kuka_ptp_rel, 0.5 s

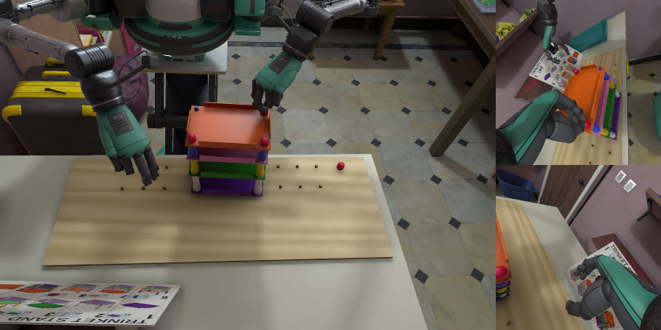R joints 114 33 -91 91 -95 64 -150, 578 -20 258, 1 0 -100, 84 54 1, 50, tips 15 14 124, 24 79 126, 6 79 125, -10 40 66, -22 39 59. L joints 69 95 -40 132 111 -66 -10, 380 241 251, 1 0 -100, -65 76 -1, 0, tips 16 -42 123, 24 -54 125, 6 -54 124, -10 -41 61, -21 -40 55. Torso joints 221. Camera 1029 158 862, -60 5 -80, 1 100 5

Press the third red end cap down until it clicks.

R: PTP_REL {A1 0.05, A2 0.15, A3 0.00, A4 0.29, A5 -0.06, A6 0.01, A7 0.16}
R: GRIP(50.1)
L: PTP_REL {A1 2.01, A2 1.02, A3 2.88, A4 -2.88, A5 3.04, A6 -4.62, A7 1.14}
L: GRIP(6.8)
L: SET_thumb({thumb_x -0.7, thumb_y 10.3, thumb_z 0.9})
L: SET_index({index_x 0.7, index_y -7.8, index_z 0.3})
L: SET_middle({middle_x -0.1, middle_y -6.9, middle_z 0.2})
L: SET_ring({ring_x 0.1, ring_y -0.5, ring_z 0.7})
L: SET_little({little_x -0.6, little_y -0.3, little_z 1.2})
